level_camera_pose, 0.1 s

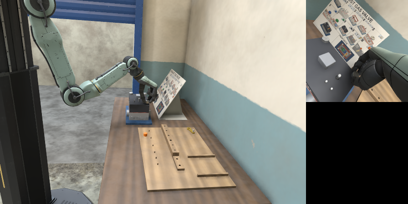R -10 401 1204, 0 100 0, 90 0 45, 15, tips 18 38 148, 31 71 150, 7 72 150, -13 52 67. Base. Camera 1343, 2 32 95, 100 -7 0
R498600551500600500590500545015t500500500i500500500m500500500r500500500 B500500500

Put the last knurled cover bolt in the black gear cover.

R498600551500600500599500515000t501517495i498492497m500492496
